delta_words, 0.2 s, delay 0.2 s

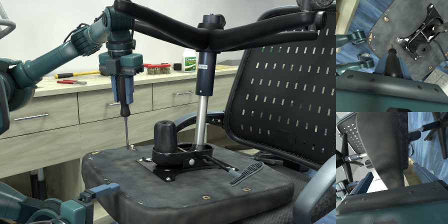R -128 381 661, 60 9 79, -8 100 -5, 110. L -122 158 872, 2 99 14, 89 5 -46, 30. Camera 988, 0 22 98, 100 1 0

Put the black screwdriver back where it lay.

R left 31 up 18 near 43 tipnear 9 ccw 2 tipright 12 close 43 L left 54 up 12 near 12 cw 17 tipright 6 close 29
